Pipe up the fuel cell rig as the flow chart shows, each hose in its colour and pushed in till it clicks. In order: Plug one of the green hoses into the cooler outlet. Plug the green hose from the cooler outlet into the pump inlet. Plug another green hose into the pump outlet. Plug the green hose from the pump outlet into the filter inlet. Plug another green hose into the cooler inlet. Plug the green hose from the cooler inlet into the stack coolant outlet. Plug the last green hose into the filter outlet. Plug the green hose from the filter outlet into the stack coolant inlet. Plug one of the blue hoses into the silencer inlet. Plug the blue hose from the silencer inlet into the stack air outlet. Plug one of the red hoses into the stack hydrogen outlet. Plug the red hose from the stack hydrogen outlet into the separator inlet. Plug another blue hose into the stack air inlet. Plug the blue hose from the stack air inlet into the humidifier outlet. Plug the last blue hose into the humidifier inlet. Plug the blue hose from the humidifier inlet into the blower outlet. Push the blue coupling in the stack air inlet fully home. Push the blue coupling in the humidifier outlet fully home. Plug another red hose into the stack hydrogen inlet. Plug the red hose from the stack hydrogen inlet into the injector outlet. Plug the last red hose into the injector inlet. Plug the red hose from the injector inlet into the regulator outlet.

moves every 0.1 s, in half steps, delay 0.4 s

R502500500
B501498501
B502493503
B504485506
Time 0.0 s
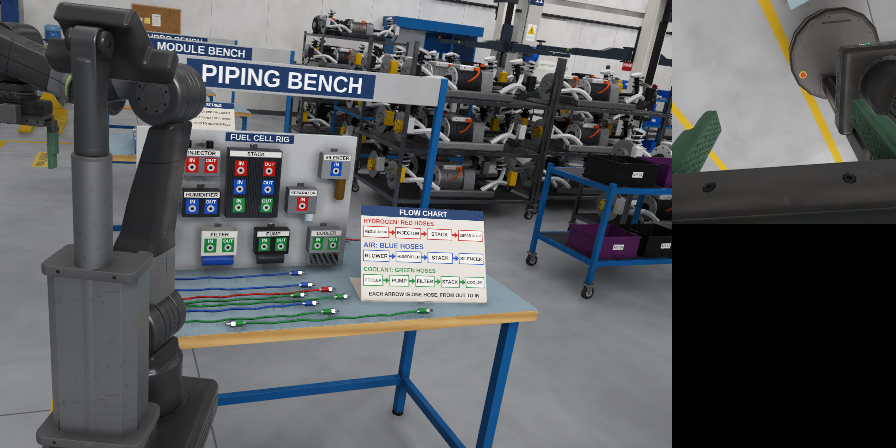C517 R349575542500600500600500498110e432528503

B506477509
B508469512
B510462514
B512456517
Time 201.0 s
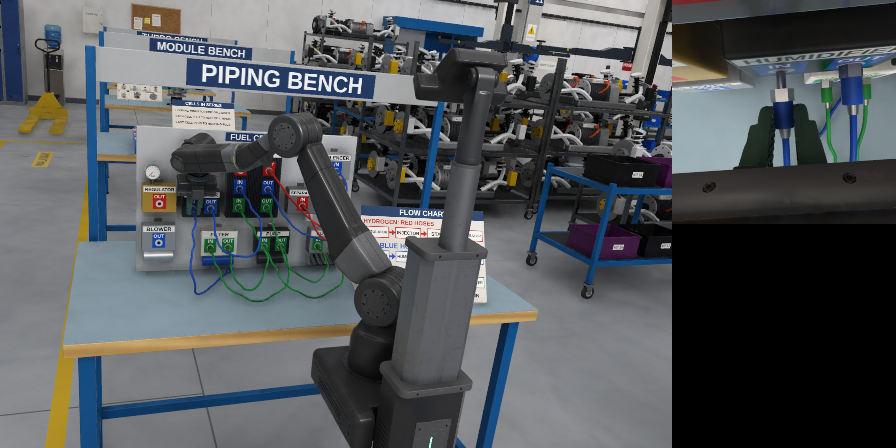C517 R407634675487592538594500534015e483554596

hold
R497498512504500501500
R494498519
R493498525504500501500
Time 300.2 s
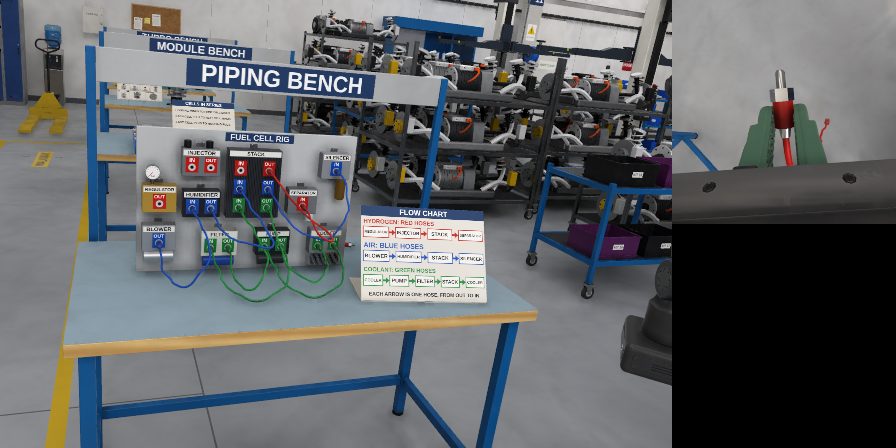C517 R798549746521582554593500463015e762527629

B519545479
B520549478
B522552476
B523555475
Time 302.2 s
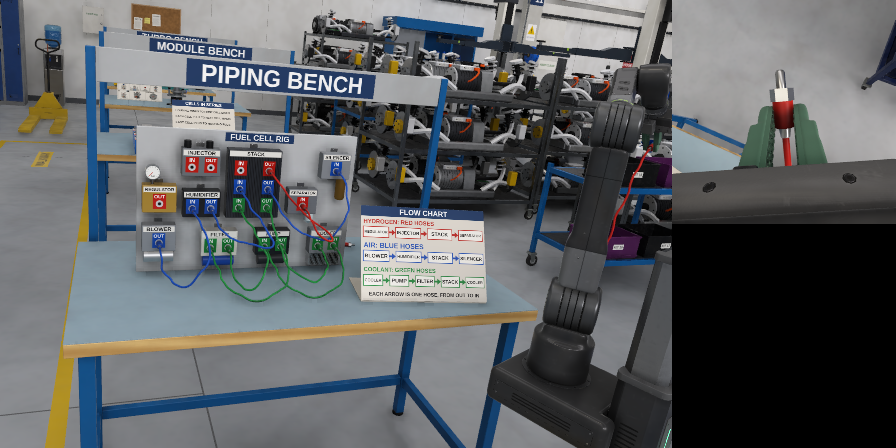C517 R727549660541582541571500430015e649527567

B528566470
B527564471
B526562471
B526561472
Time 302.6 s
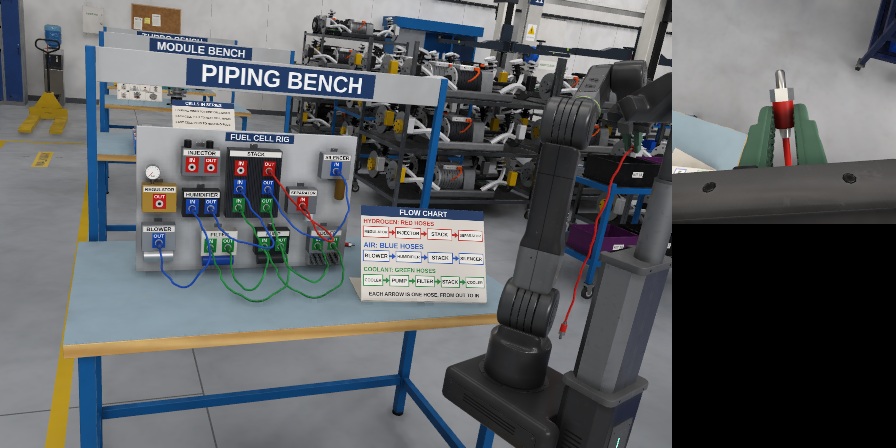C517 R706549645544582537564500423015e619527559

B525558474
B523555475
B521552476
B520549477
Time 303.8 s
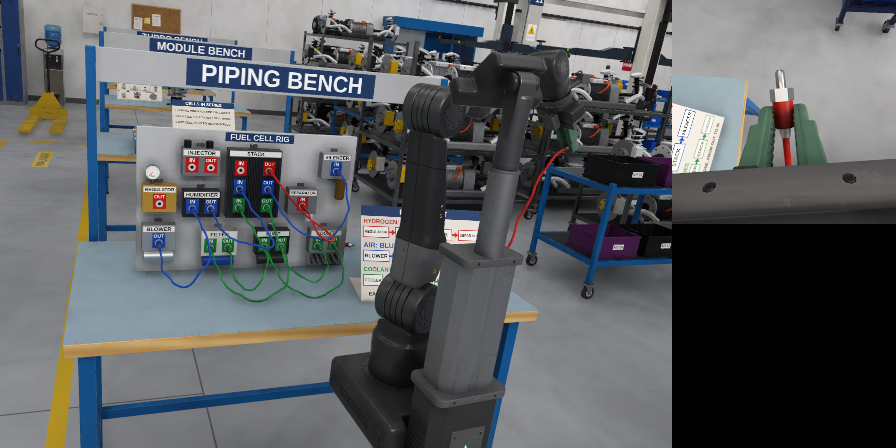C517 R652549618551582527547500412015e550527552

B506514494
B504510495
hold
hold
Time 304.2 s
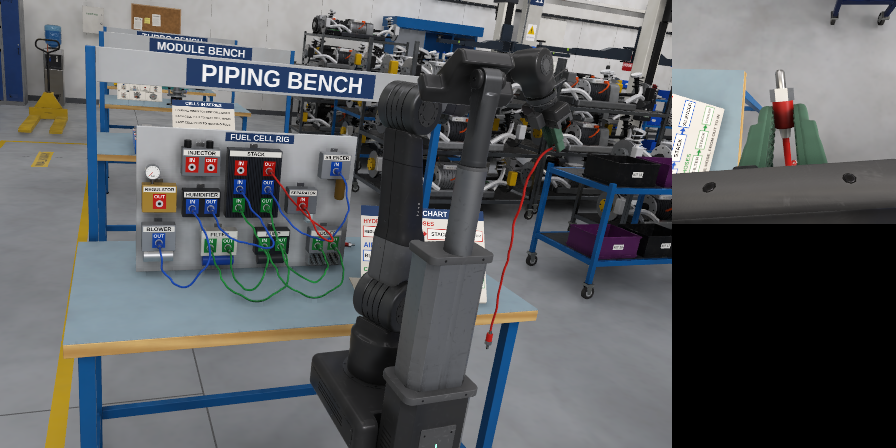C517 R644549615552582525544500410015e539527552

hold
hold
hold
hold
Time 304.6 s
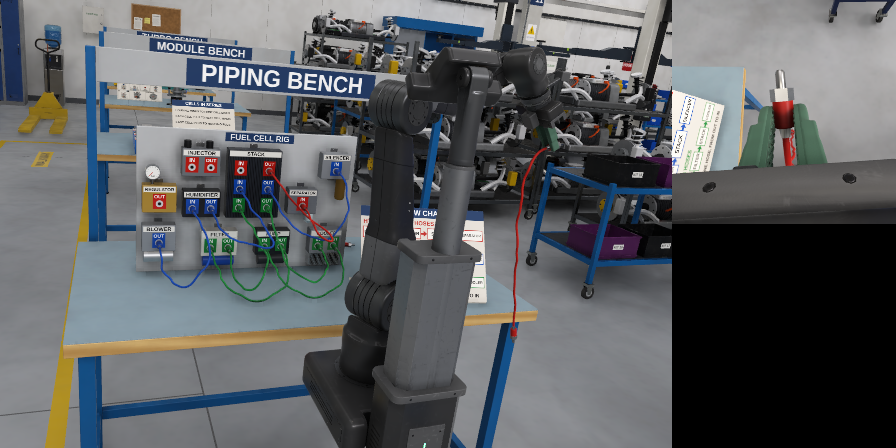C517 R642549614552582525543500410015e537527552

hold
hold
hold
hold
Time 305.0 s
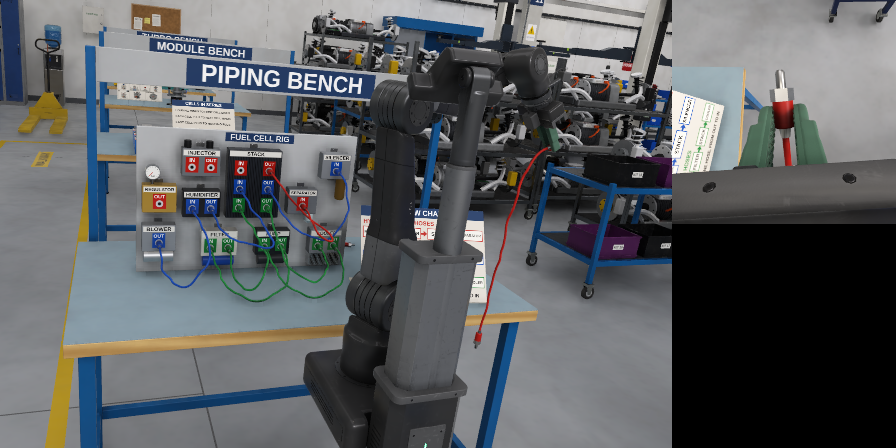C517 R642549614552582525543500410015e537527552

R475490526499492502500
R451482552499482502500
R432476573499476502500
R425472582499472504500
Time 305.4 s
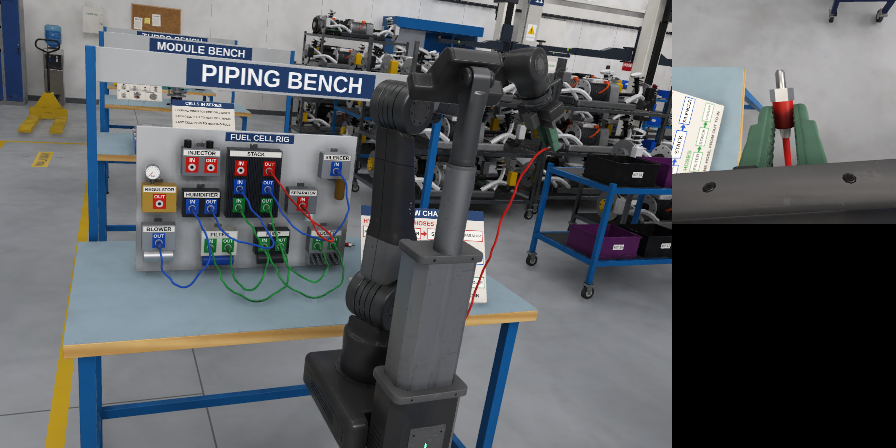C517 R642549614552582525543500410015e537527552

R422470585496472505500
R421472587497472503500
R419472586499470504500
R418472584499470504500
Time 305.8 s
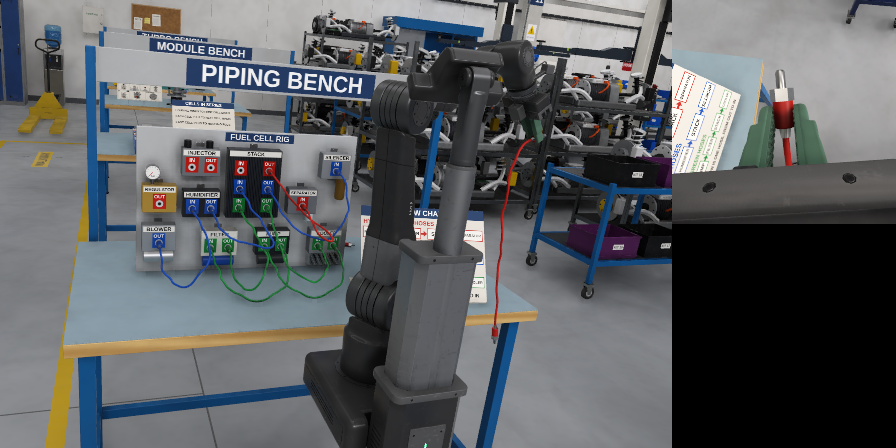C517 R630544627546583532557500418015e537527552

R417474579499470504500
R410476575497470503500
R400482562496468505500
R391486549496468505500
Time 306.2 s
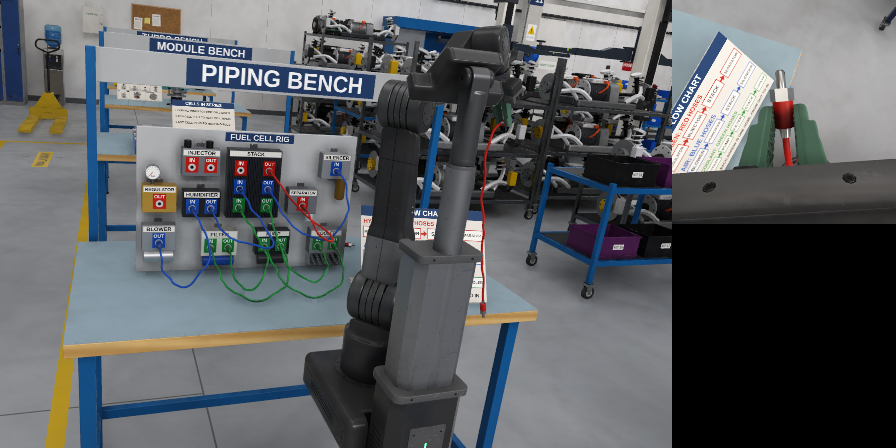C517 R613538646537585538572499431015e541527557

R387492535496468505500
R383494527495470503500
R383496521495470503500
R381498520495470503500
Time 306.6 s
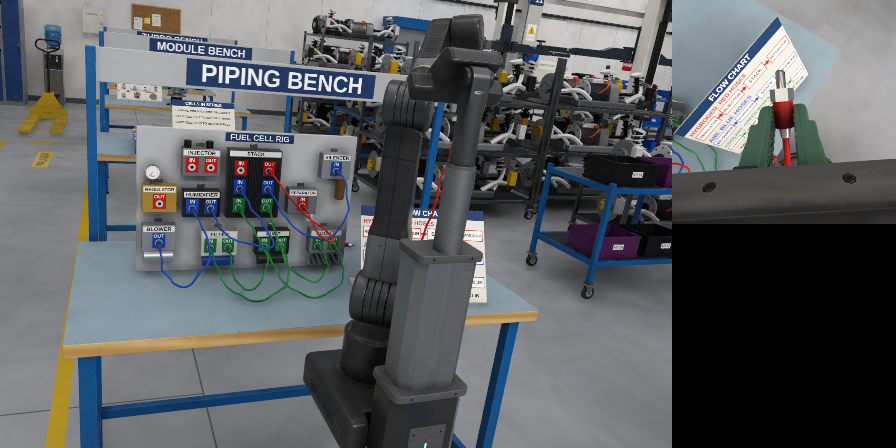C517 R593534659526586543586500449015e541527561

R382498518495470503500
R382498517495470503500
R382500510495472503500
R381500506495476503500
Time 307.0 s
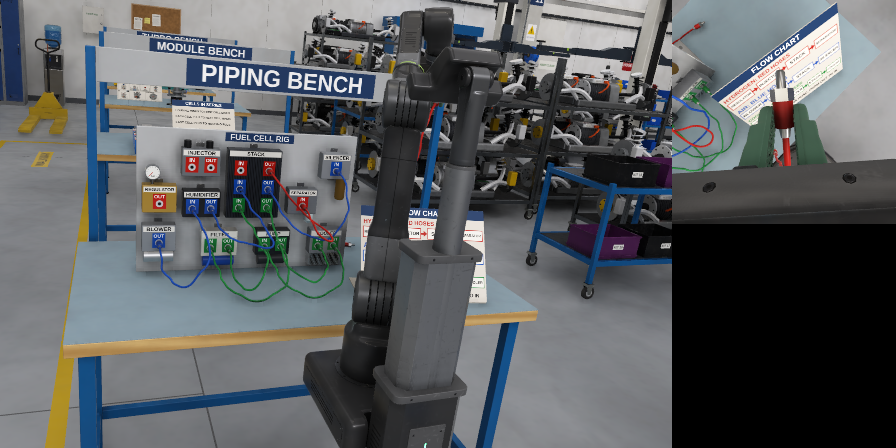C517 R569534664515588544595499468015e540527561

R381500499497478503500
R382502496498480501500
R384502490498480501500
R385502488498482501500
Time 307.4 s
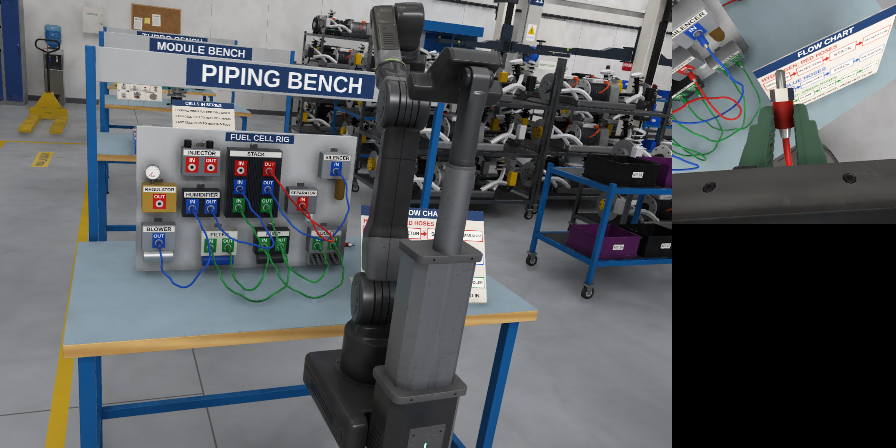C517 R544533667506590543599499487015e538528563

R386504482498484501500
R386506476498486501500
R389508466499488502500
R394510455501492502500
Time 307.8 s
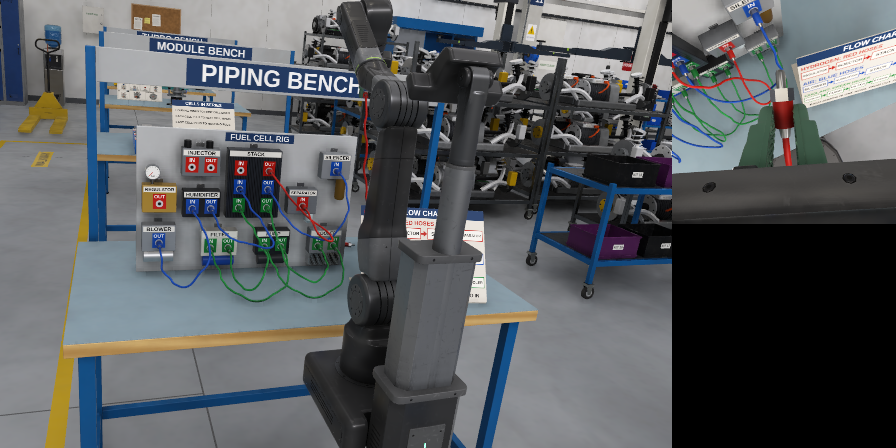C517 R519534666500591542600499501015e536528564

R401512447501494502500
R405512442502496501500
R405514440502496501500
R404514437501496502500
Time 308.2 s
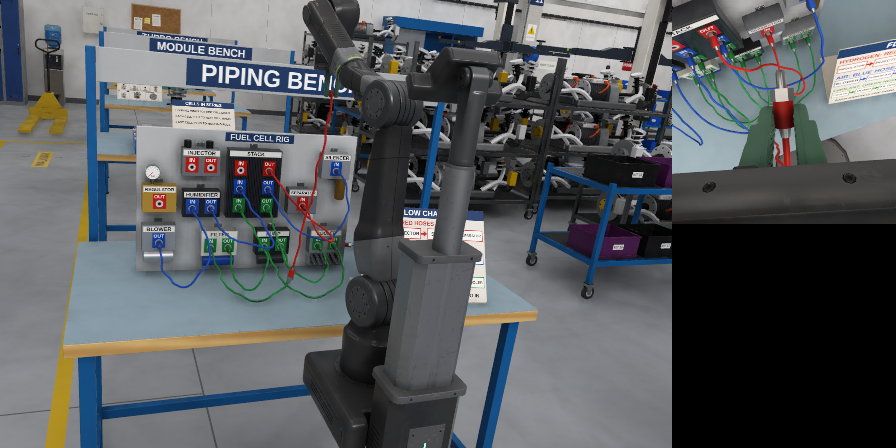C517 R495536659496591542600500509015e533528563

R406514438501498502500
R405512440502498501500
R402508443502498501500
R399504446501498502500
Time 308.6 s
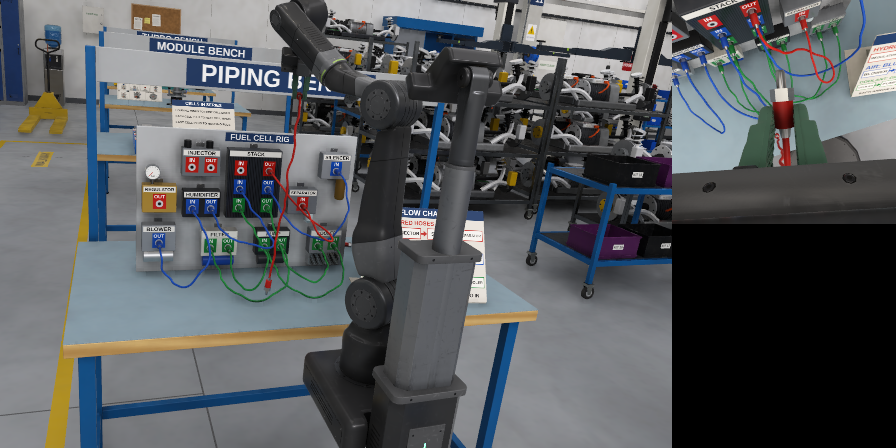C517 R475539647495590543599500512015e532528561

R397500452501498502500
R396498456502498501500
R395496462504500501500
R399500469
